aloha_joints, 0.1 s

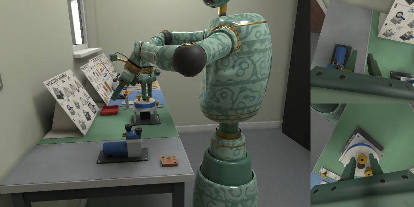R joints 99 3 -106 89 119 -89 135, 422 46 962, 0 0 -100, 39 92 0, 35. L joints 71 73 -68 128 79 -95 -82, 477 347 1038, 56 13 -82, 24 -97 0, 28. Torso joints 358. Base. Camera 115 1210 1268, 21 -94 -28, -98 -21 -3
[1.232, 1.282, -1.181, 2.240, 1.387, -1.655, -1.430, 0.26, 1.728, 0.047, -1.846, 1.553, 2.084, -1.550, 2.349, 0.32, 0.358, 0.000, 0.000, 0.000]

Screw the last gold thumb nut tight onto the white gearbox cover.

[1.232, 1.282, -1.181, 2.241, 1.386, -1.655, -1.429, 0.26, 1.738, 0.051, -1.841, 1.560, 2.097, -1.557, 2.343, 0.32, 0.358, 0.000, 0.000, 0.000]
